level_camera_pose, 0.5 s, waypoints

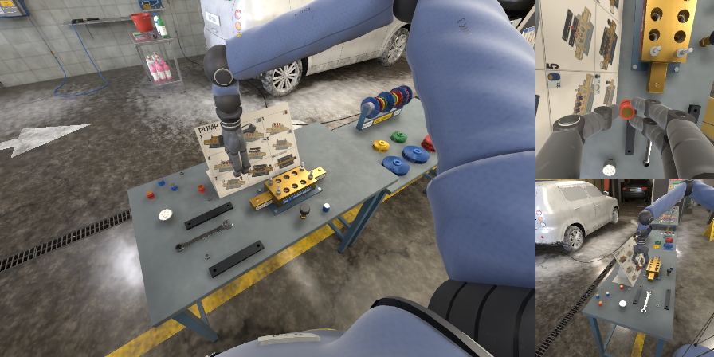R -115 529 560, -1 100 0, 52 1 -86, 14, tips 0 -18 176, 15 19 178, -15 18 178. Base. Head -15 46. Camera 695, 0 72 69, 100 0 0
R471632390499600500552501414014t500500500i500500500m500500500 B500500500 E500500

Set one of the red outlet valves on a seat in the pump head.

R500631396500600500552500414000t500513495i500489496m500490496
